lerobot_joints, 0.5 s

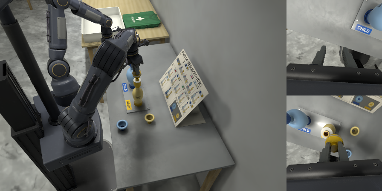R joints -19 33 26 94 -37 68 49, 435 13 1036, 15 2 -99, 17 -99 1, 18. L joints 0 18 -25 105 -14 51 -16, 402 379 941, 0 0 -100, 0 -100 0, 42. Torso joints 508. Base. Camera 94 -796 1749, 30 63 -72, 90 -44 -1
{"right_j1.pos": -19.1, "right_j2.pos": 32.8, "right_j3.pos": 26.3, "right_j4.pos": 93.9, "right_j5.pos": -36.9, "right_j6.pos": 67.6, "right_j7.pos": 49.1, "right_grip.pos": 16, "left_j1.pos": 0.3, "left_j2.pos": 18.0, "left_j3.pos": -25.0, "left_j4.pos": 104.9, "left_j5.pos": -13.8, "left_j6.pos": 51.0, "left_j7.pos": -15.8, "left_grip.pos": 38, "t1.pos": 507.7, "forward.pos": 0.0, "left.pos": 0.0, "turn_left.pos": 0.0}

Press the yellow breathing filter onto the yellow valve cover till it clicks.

{"right_j1.pos": -22.3, "right_j2.pos": 39.0, "right_j3.pos": 24.4, "right_j4.pos": 92.2, "right_j5.pos": -39.8, "right_j6.pos": 63.8, "right_j7.pos": 52.9, "right_grip.pos": 7, "left_j1.pos": 0.4, "left_j2.pos": 17.9, "left_j3.pos": -25.0, "left_j4.pos": 104.9, "left_j5.pos": -13.7, "left_j6.pos": 51.0, "left_j7.pos": -15.9, "left_grip.pos": 38, "t1.pos": 507.8, "forward.pos": 0.1, "left.pos": 0.1, "turn_left.pos": 0.0}
